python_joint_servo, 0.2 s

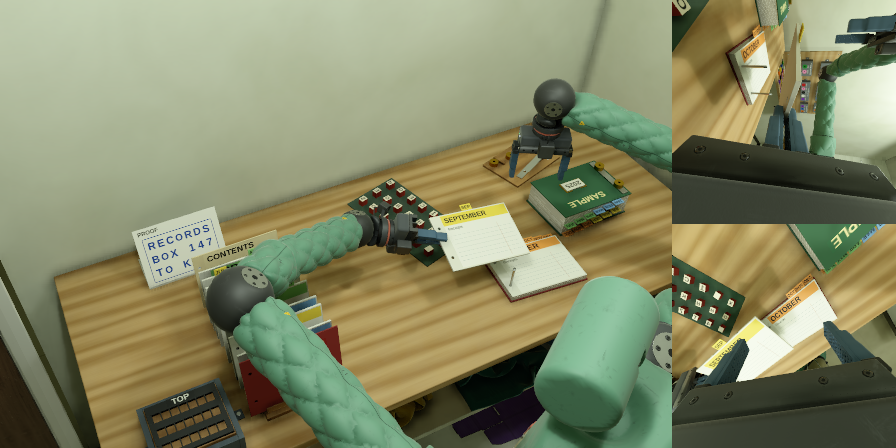R joints 113 88 -91 118 -79 108 80, 550 -571 258, 0 0 -100, -75 -66 0, 102. L joints 106 5 -121 89 25 55 -40, 622 -328 152, -64 -74 -19, -30 2 95, 5. Torso joints 539. Base. Camera -101 680 1388, 52 -49 -70, -68 -73 -1
right.servo_j([1.971, 1.542, -1.595, 2.063, -1.382, 1.888, 1.395])
right.gripper.move(0.102)
left.servo_j([1.851, 0.081, -2.105, 1.546, 0.430, 0.955, -0.705])
left.gripper.move(0.005)
torso.move(0.539)
base.move(0.000, 0.000, 0.000)

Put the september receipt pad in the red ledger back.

right.servo_j([1.969, 1.542, -1.596, 2.065, -1.384, 1.885, 1.395])
left.servo_j([1.816, 0.010, -2.101, 1.531, 0.485, 0.926, -0.666])
left.gripper.move(0.000)
torso.move(0.540)
